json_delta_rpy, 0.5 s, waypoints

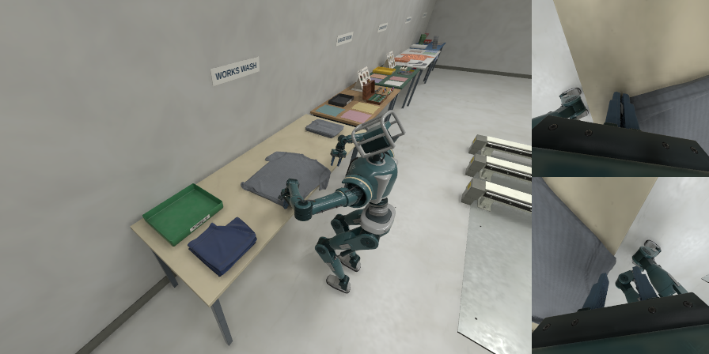R 338 -277 74, 0 24 -97, -75 -64 -16, 43. L 418 307 27, 15 8 -99, 91 -40 10, 4. Base. Camera -132 1189 1110, 49 -61 -62, -79 -62 -2

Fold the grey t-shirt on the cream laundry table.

{"right": {"position": {"x": 17.6, "y": 20.1, "z": -1.5}, "rotation": {"roll": -9.4, "pitch": -4.6, "yaw": 18.3}, "grip": 0.37}, "left": {"position": {"x": -0.3, "y": -0.3, "z": 0.6}, "grip": 0.05}, "base": {"forward": -0.1, "left": 0.1, "turn_left": 0.0}}
